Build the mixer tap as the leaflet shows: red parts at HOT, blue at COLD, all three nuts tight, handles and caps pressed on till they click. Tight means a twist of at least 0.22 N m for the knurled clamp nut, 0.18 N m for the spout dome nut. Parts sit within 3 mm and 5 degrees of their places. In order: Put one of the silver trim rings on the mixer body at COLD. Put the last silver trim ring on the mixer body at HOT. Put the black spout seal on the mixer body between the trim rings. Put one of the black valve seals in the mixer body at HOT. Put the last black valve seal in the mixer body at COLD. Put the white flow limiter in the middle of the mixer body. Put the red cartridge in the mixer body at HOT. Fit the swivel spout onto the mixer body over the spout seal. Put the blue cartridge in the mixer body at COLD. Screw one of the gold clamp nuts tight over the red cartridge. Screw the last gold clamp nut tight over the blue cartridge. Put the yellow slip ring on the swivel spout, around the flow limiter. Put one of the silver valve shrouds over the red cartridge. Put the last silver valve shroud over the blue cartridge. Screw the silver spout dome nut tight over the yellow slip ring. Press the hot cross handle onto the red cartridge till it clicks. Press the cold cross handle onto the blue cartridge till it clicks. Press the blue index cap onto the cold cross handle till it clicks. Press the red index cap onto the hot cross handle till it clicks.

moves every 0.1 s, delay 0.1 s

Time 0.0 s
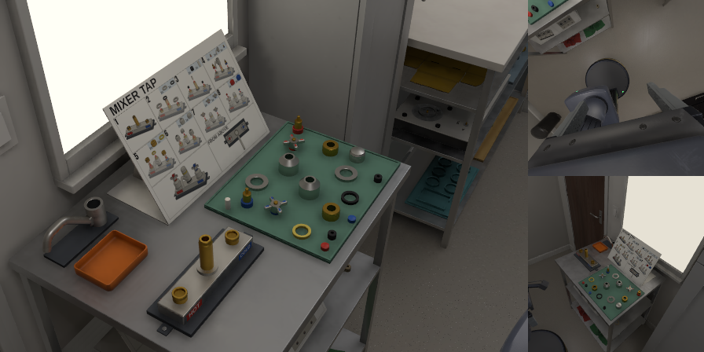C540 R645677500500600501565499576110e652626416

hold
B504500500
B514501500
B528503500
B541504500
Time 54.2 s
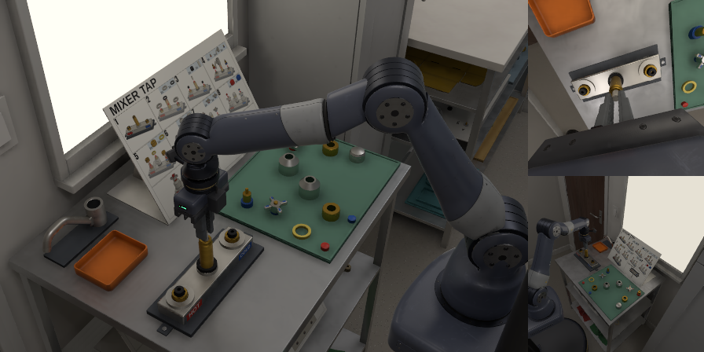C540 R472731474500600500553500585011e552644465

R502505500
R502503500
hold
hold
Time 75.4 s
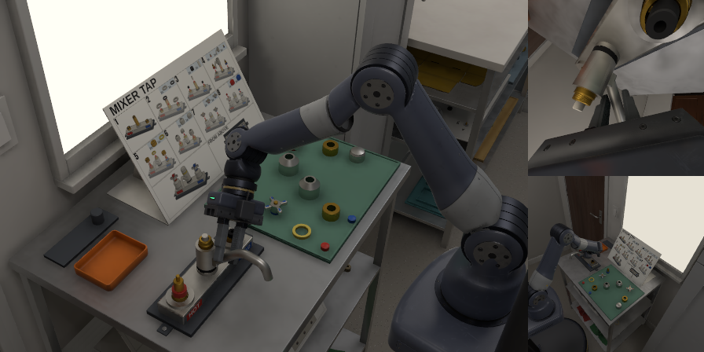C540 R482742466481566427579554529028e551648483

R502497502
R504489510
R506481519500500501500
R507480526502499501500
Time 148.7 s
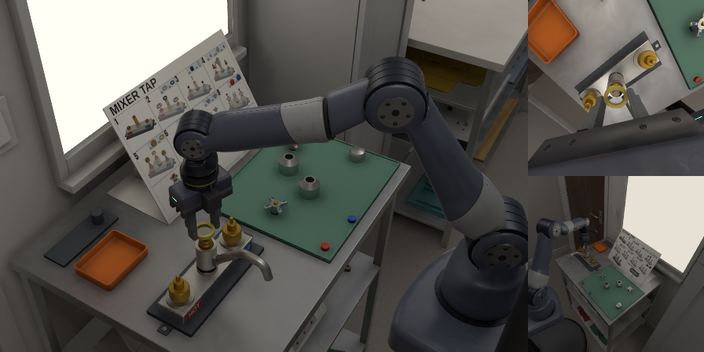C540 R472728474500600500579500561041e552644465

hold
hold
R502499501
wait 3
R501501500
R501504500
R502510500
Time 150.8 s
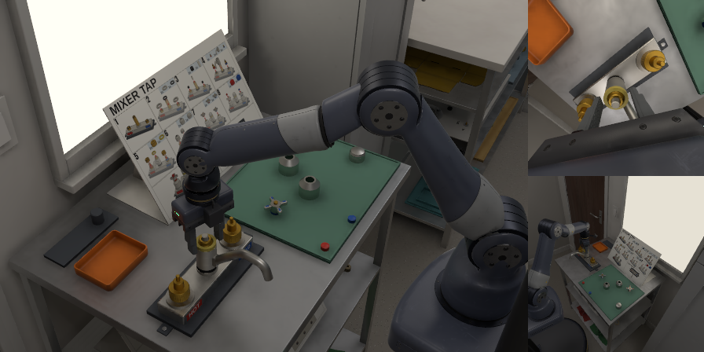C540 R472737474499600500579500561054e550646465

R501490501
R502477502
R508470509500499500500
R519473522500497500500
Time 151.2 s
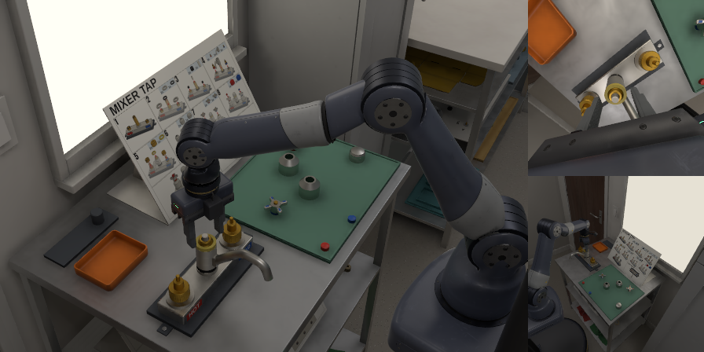C540 R473731475499600500579500561054e551645465

R530483534500495500510
R537494542500494500500
R541502547500493500500
R542508548500492500500
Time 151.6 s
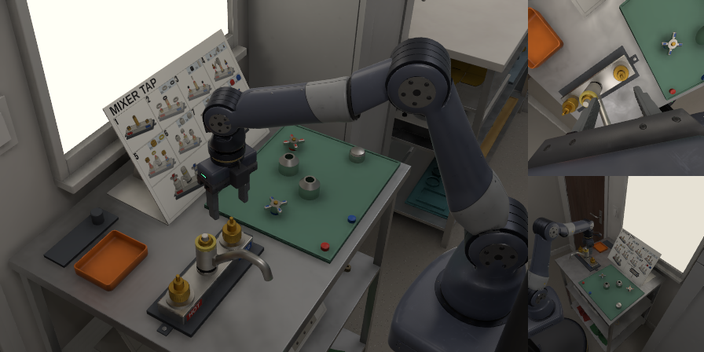C540 R486726490499600500574501567064e561638470

R540511547500493500500
R540514547500493500500
R541516547501493499500
R540518546501493499500
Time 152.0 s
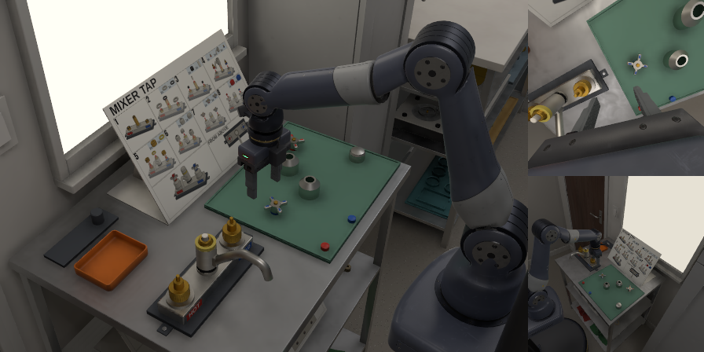C540 R505732513499600500565501576064e572634478

R539520545501493500500
R538521543500493500500
R535521540500494500500
R530521535501495500500
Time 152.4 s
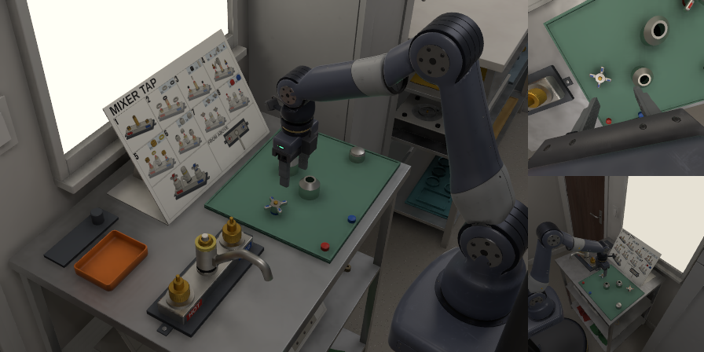C540 R522741532499600500557501582064e575635487

R523519526501496500500
R514516516
R508511509501499499500
hold
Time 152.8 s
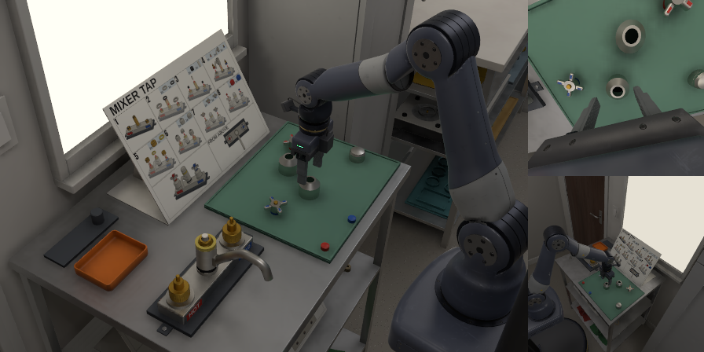C540 R528748540499600500554500584064e575637492

R501500500500500500500
hold
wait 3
R500500499
hold
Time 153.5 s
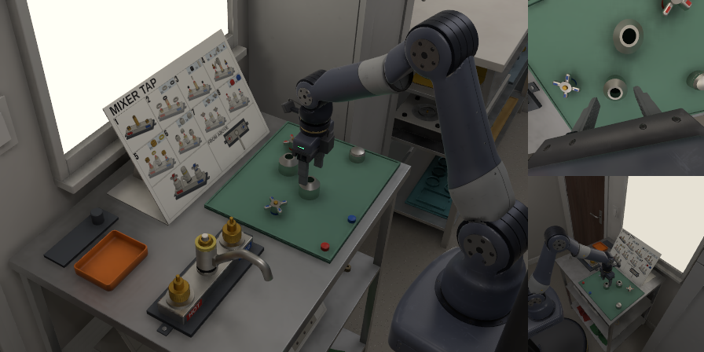C540 R529749540499600501553500585064e575638493

R500499499
hold
hold
R501509500
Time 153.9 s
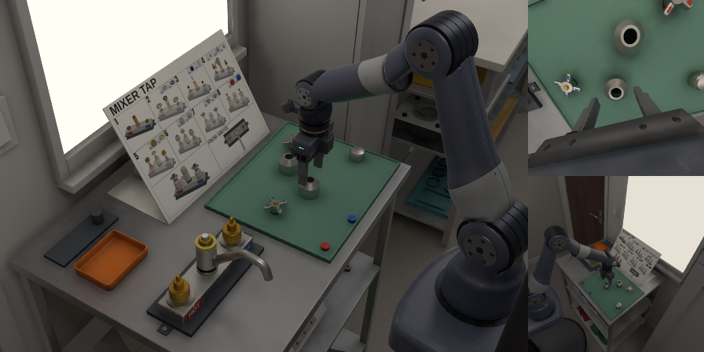C540 R529749540499600501553500585064e575638493

R501518500
R501520500
R501518500
R501513500
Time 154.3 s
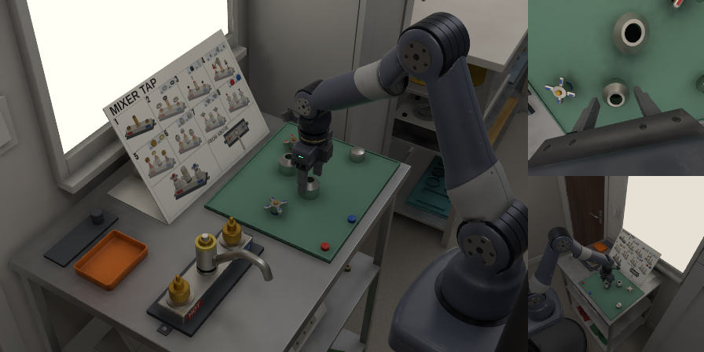C540 R529756540500600500553500585064e572640495

R501508500
R500503500
hold
R501500499
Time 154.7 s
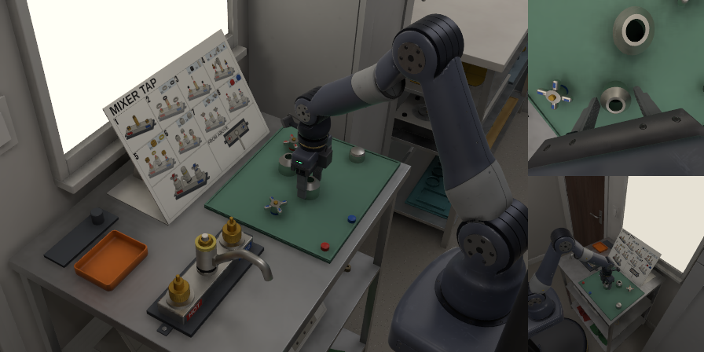C540 R528759540499600501553500585064e571641497

R501500499500500500473
hold
hold
hold
hold
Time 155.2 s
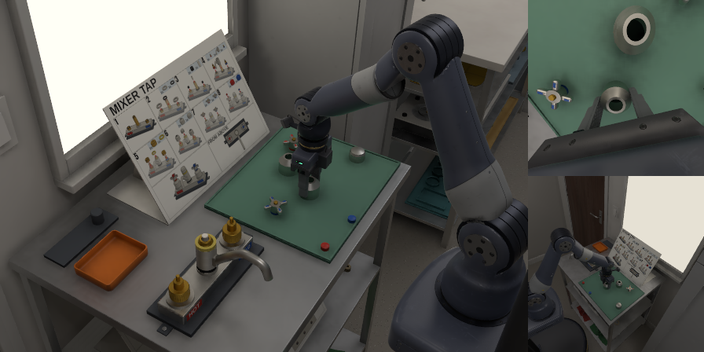C540 R529759540499600501553500585049e571641497

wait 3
R496490494
R490480487
R481473475
R474471465
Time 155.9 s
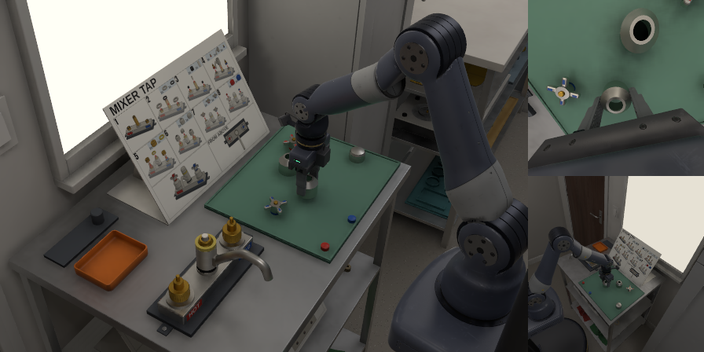C540 R525754536500600501554500584048e571638491

R469471460
R467472458
R467475457
R467475457
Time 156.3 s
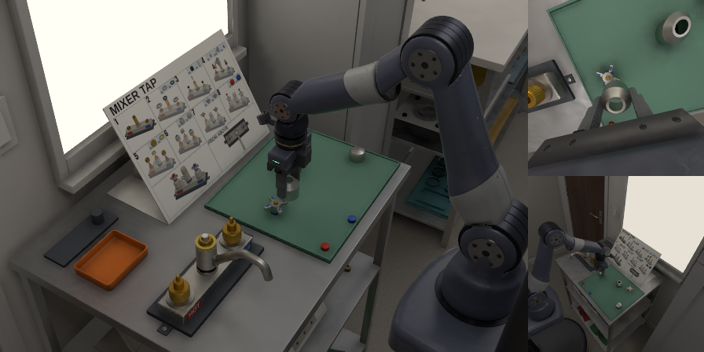C540 R513743521500600501553499585048e571636483

R466476456
R466477455
R466479455
R465480455
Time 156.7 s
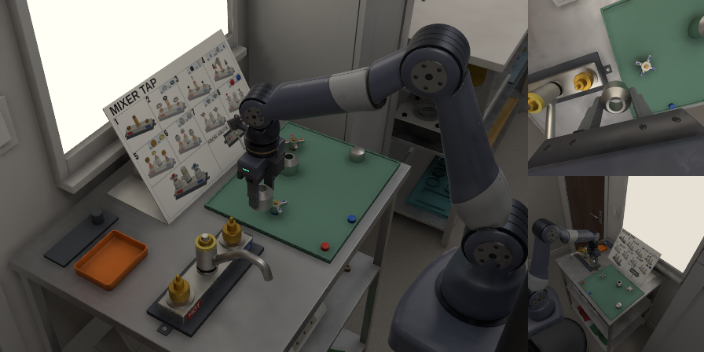C540 R496731499500600501553500585048e566635473

R465483455
R464484454
R464486454
R464490454
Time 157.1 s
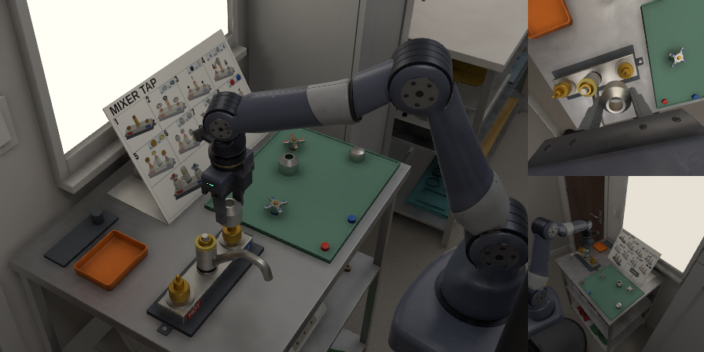C540 R482725482500600501553500584048e560638467

R464496454
R466502456
R473512464
R481519474
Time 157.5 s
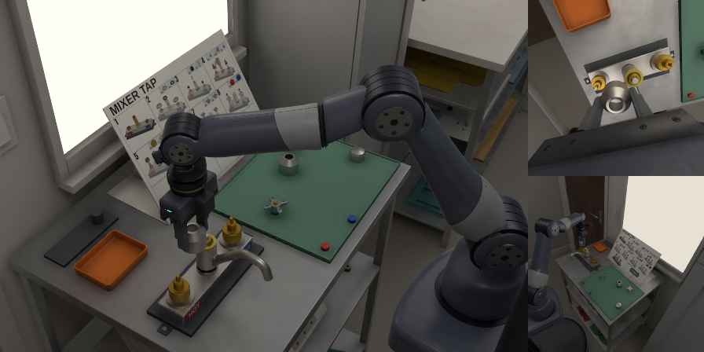C540 R466723462500600500553500584048e548647460

R489520486
R496517495
R500509499
hold
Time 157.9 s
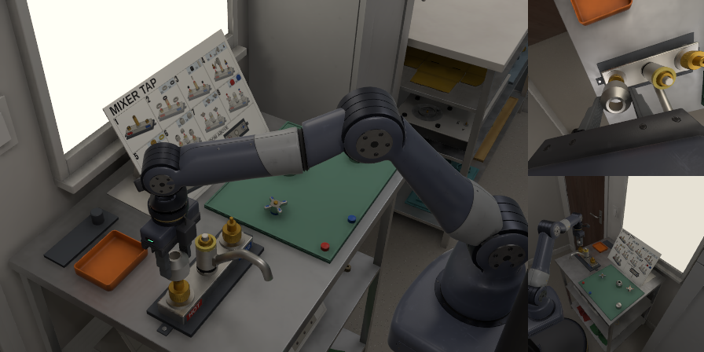C540 R460731455500600500553500585048e542653457

hold
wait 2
R502499501
R502499502
hold
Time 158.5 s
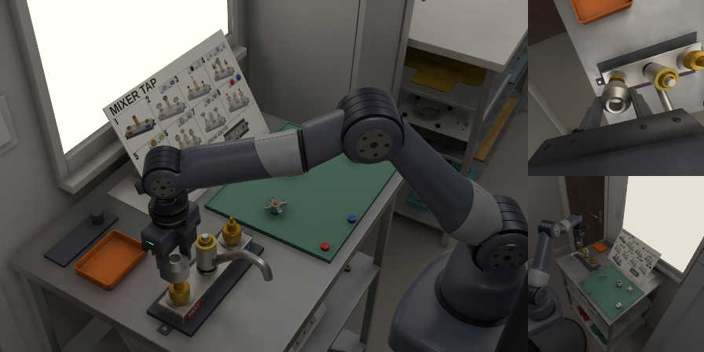C540 R460732454499600500553500585048e542653457

hold
hold
R502501500
R502505500
R502514500
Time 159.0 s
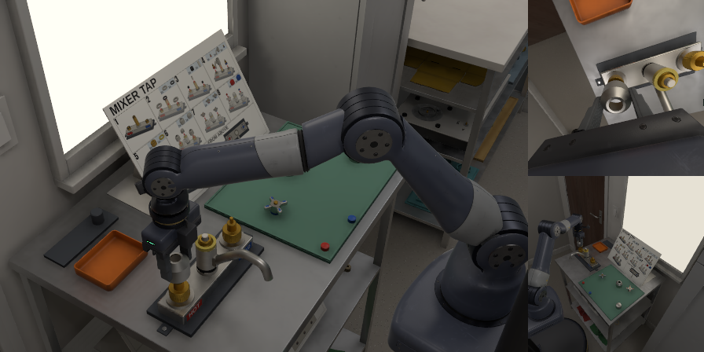C540 R460733455499600500553500585048e542653457

R501523500
R501527500
R501526500
R501519500
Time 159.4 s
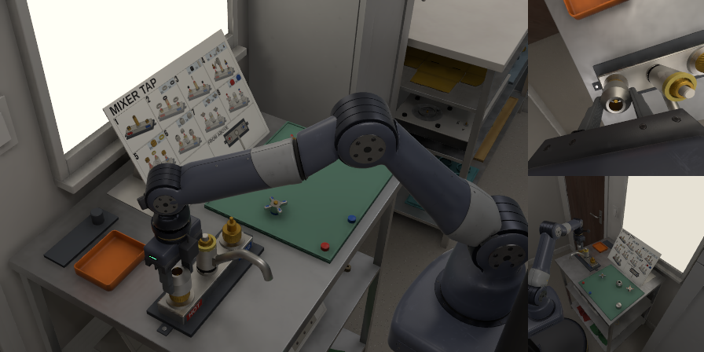C540 R460743455500600500553500585048e540655457

R502513501
R501508501
R501506500
hold
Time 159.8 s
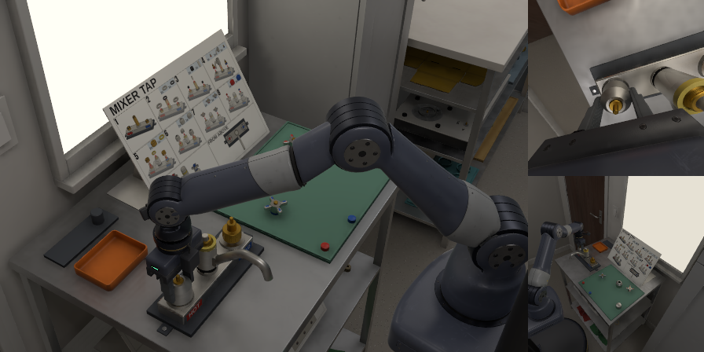C540 R460749455499600500553500585048e538657457

hold
R501502500500500500513
hold
hold
hold
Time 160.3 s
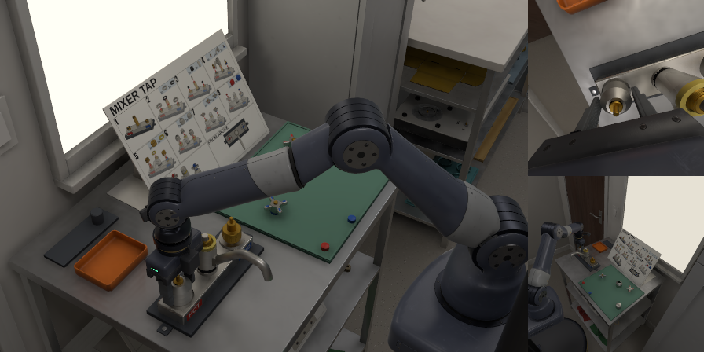C540 R460750455499600500553500585062e538658457

R502495501
R502482501
R502467502
R505456508
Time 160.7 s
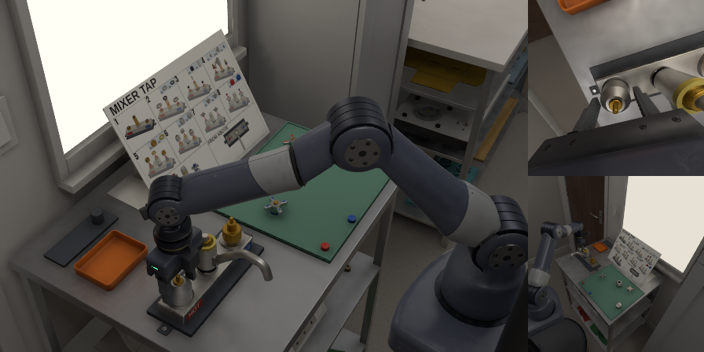C540 R460747455499600500553500585061e539656457

R511453518500500500503
R519459533
R525472545
R529484552
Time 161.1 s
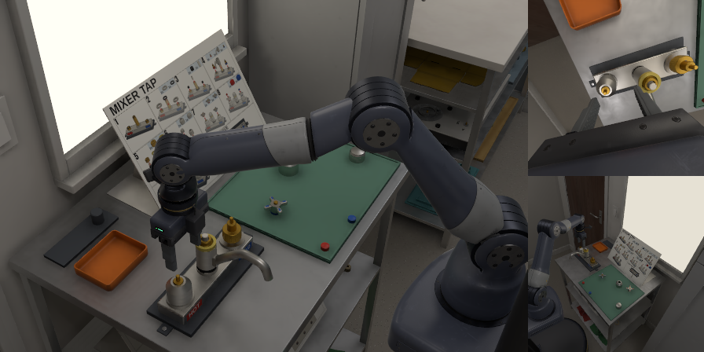C540 R464728463499600500553501585064e547648460

R530492555
R530499555
R529503554
R530505554
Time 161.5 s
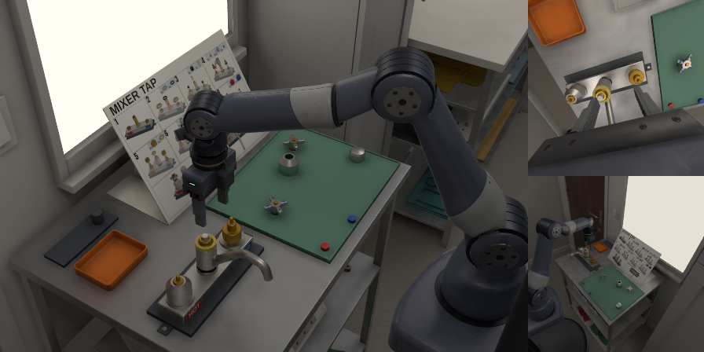C540 R477724486499600500553501585064e556641470

R530507555
R529510554
R529511554
R529513553
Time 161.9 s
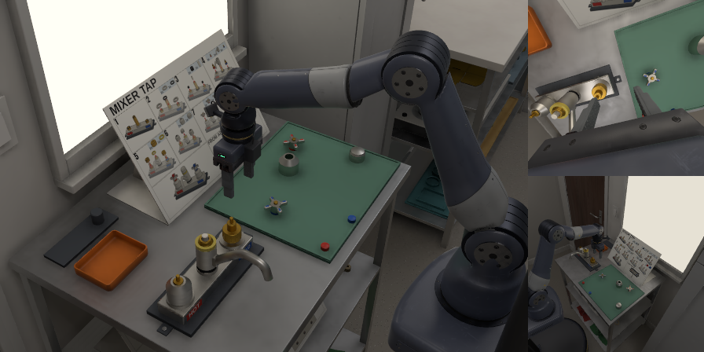C540 R490728510499600500553501585064e562639479

R529514553
R529516552
R529517552
R528519552
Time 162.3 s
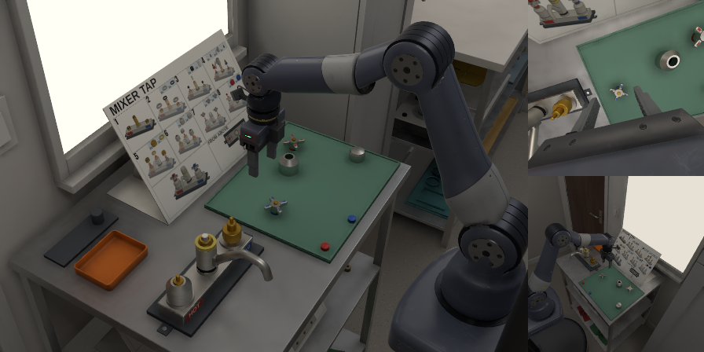C540 R502734533499600500553500585064e565641489

R527520550
R523519542
R519517534
R513515524
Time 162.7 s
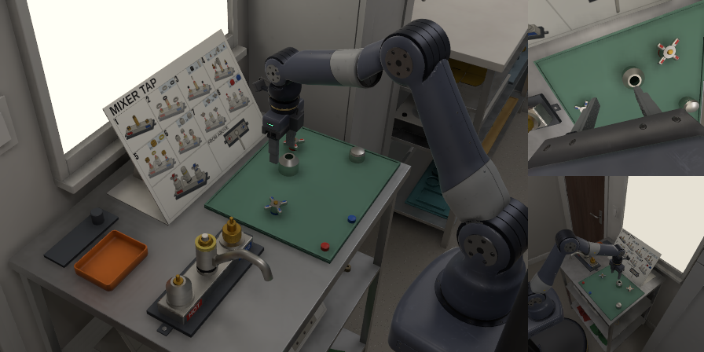C540 R514743554499600500553500585064e566646501

R508512515
R505507507
hold
R501499499
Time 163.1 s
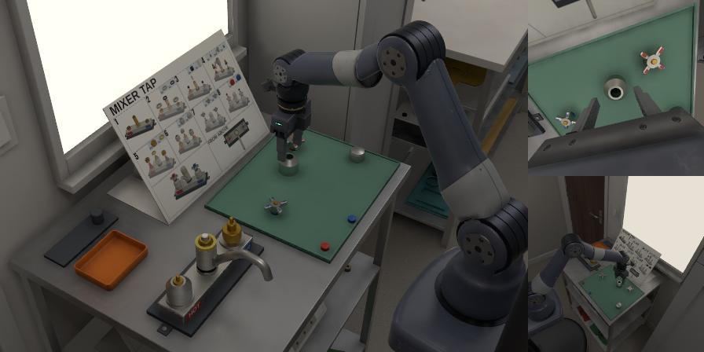C540 R518749562499600500553500585064e566649506

hold
hold
hold
R500499499
hold
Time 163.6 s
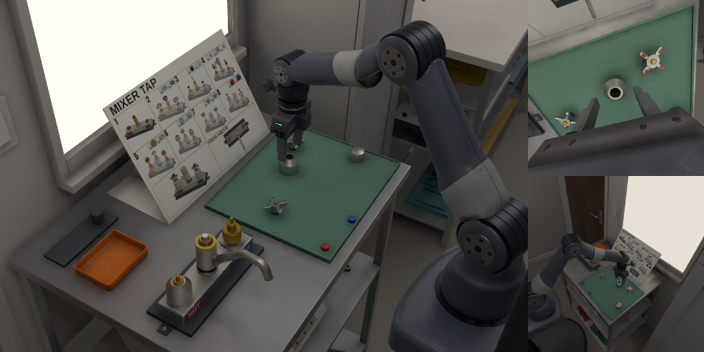C540 R518749562500600501553500585064e566649506

hold
hold
R501509499
R501518499
R501520499
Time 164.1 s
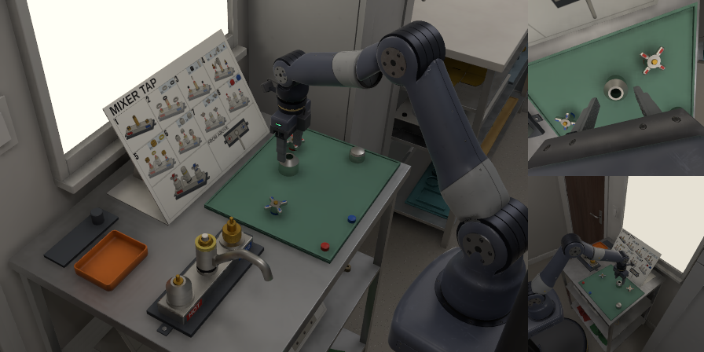C540 R517750562499600501553500585064e566650506

R501516500
R501513500
R500508500
R501504499
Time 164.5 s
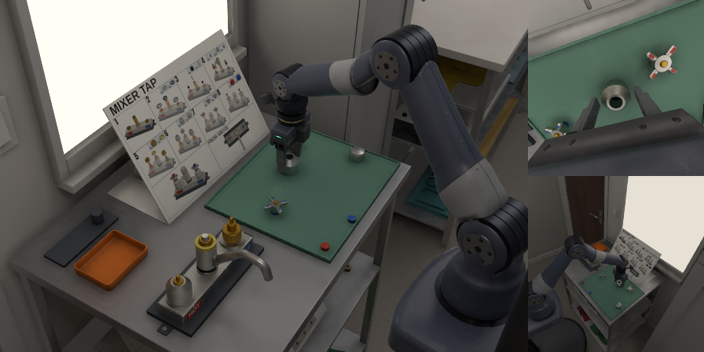C540 R517758562500600501553500585064e564653508

hold
hold
R501499500500500500472
hold
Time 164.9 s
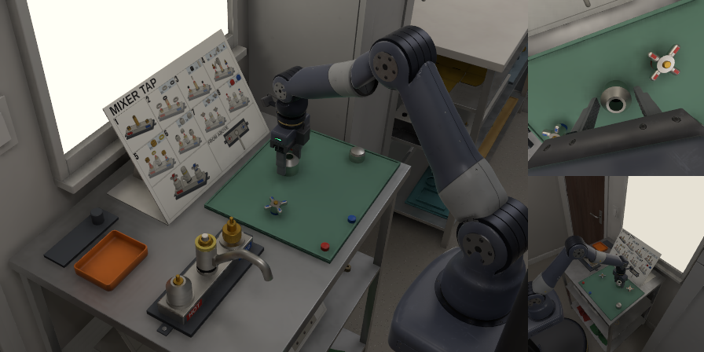C540 R517759562500600501553500585064e564653509

hold
hold
hold
hold
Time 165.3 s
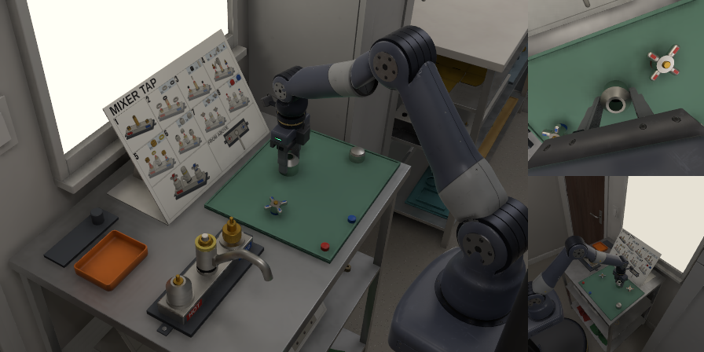C540 R517759562500600501553500585049e564653509

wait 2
R498490493
R494481485
R488475471
R482473459
R478473452
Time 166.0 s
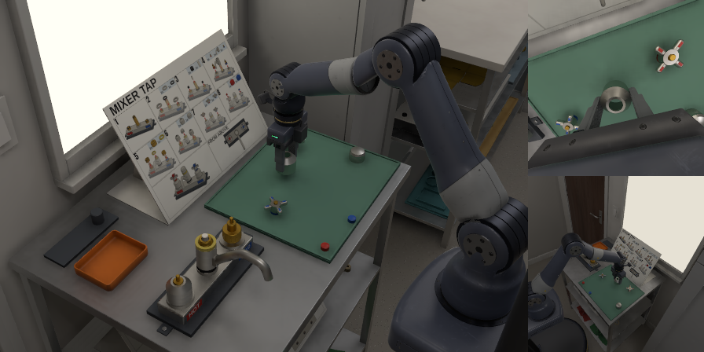C540 R514753555500600501553500585049e564649503

R477476451
R477478450
R477479450
R477480449
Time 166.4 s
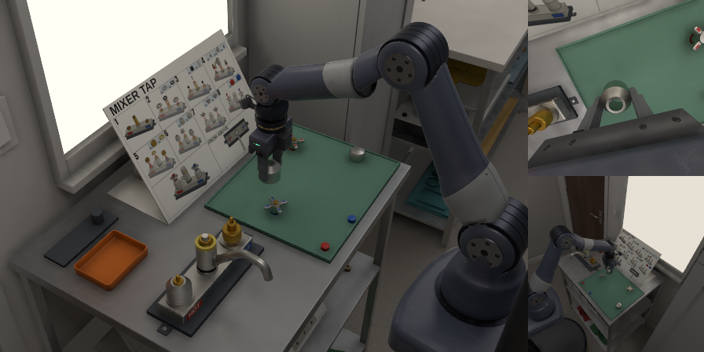C540 R503741531500600501553499585049e564641487

R477481449
R477482449
R478485451
R480488456
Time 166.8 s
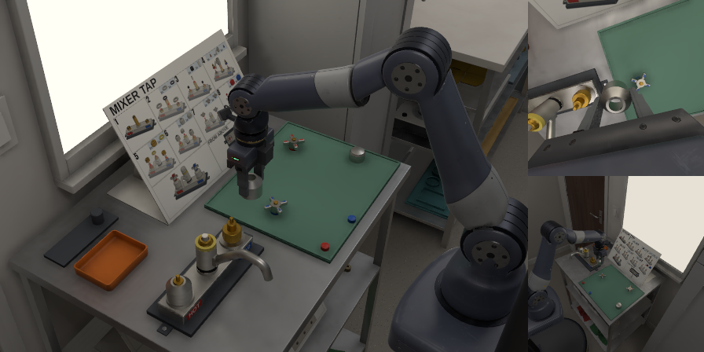C540 R493734512500600501553500585049e563639479

R484493465
R488499475
R493503484
R498503493
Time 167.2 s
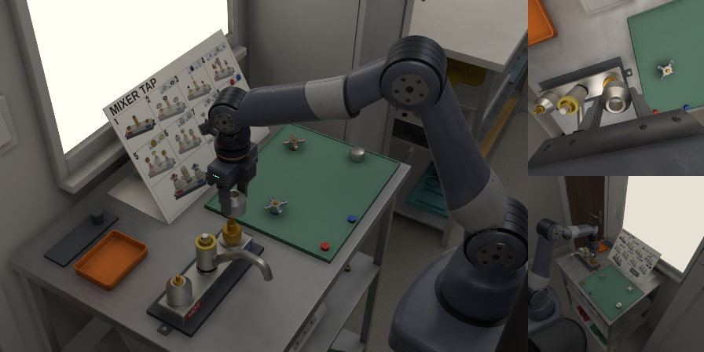C540 R485731495500600501553500585049e560639473

R500501498
hold
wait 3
R502499501
hold
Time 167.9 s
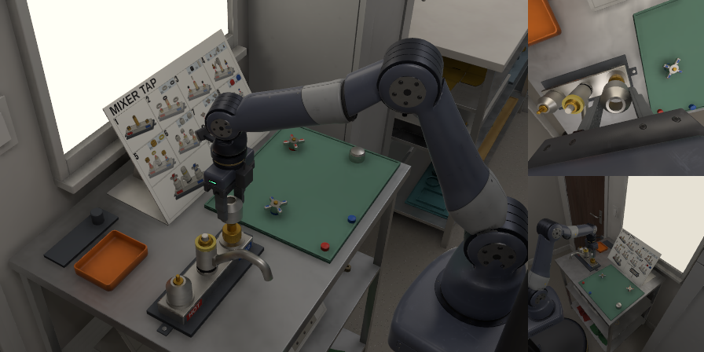C540 R484732493499600500553500585049e559640472

hold
hold
R501501501
R501505501
R502515501
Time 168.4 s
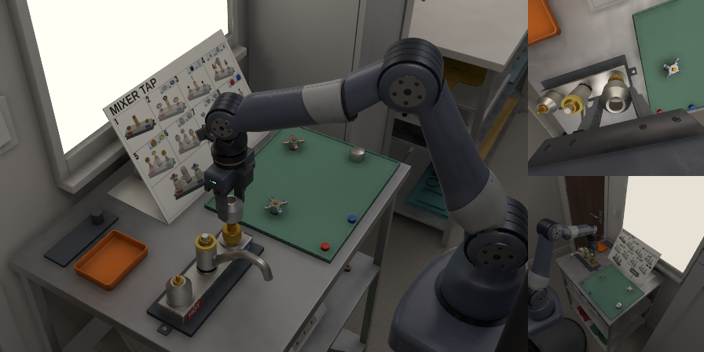C540 R484732494499600500553500585049e559640473

R502524500
R501527500
R501526500
R501519500
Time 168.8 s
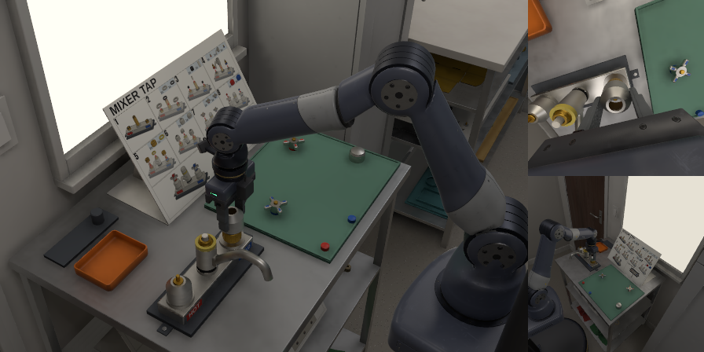C540 R484742494500600500553500585049e556642474

R501514500
R501508500
R501505501
R501502501
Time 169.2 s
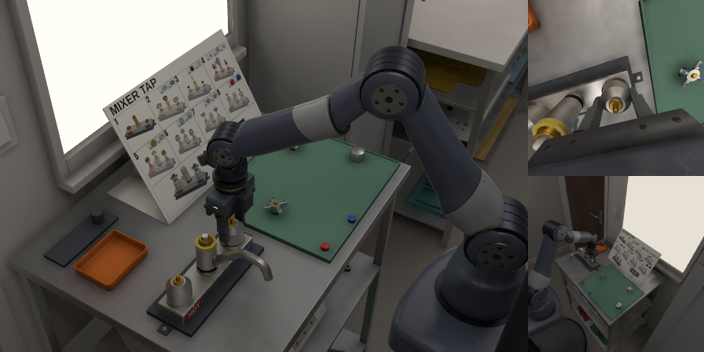C540 R484749494500600500553500585049e553645474

hold
hold
R501502500500500500513
hold
hold
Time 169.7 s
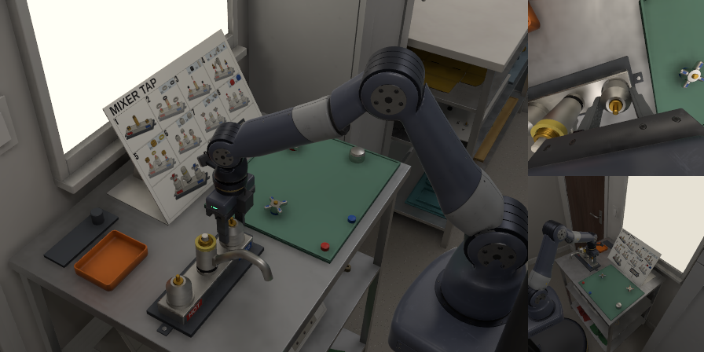C540 R484749494500600500553500585050e552645474

hold
R502490501
R502475501
R508465507500497500500
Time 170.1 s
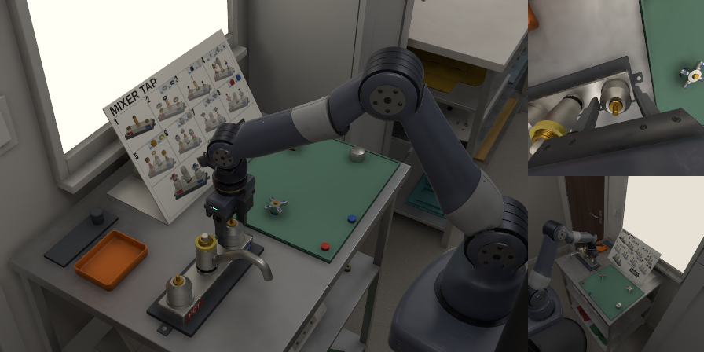C540 R484748494500600500553500585062e553644474

R518462518500492500500
R529468529500488500492
R537478537500484500500
R542488543500482500500
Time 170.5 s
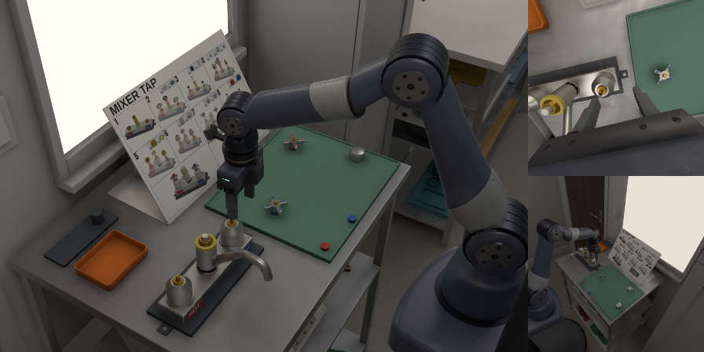C540 R491734501499600500544500590057e563638475

R543496544500481500500
R543501545500481500500
R542504544500481500500
R542507544501481500500
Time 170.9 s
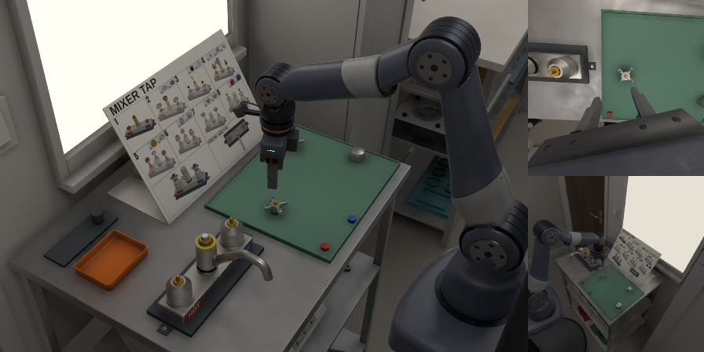C540 R510731520499600500517500599054e574634480

R543509544501481500500
R543511544501481500500
R543513544500481499500
R541514543500481499500
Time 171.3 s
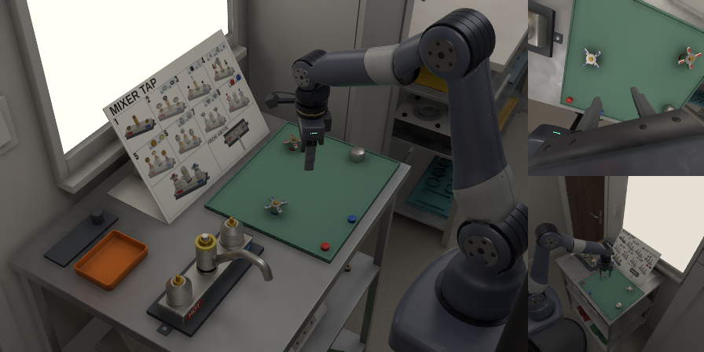C540 R530736541499600500485500599054e581634490

R541516543501481500500
R540517542501482500500
R540518542501482500500
R536519538501483500500
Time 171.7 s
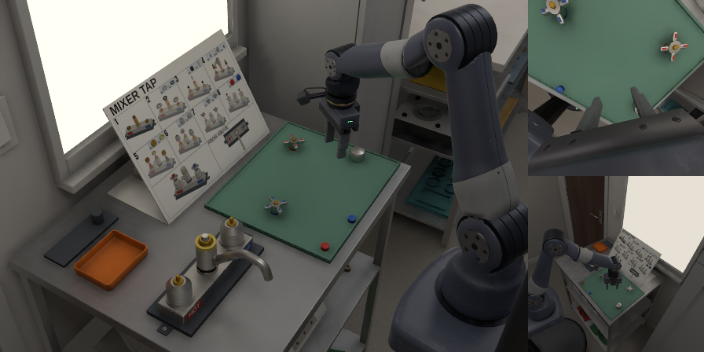C540 R546742557499600500461500592054e583637498

R530518531501486500500
R523516524501490500500
R515513516501493500500
R509510508
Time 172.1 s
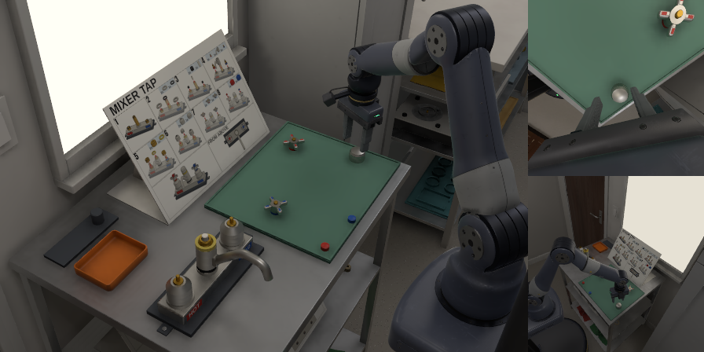C540 R559750571499600500443499582054e587642508

R503504503
R501500500500500499500
hold
hold
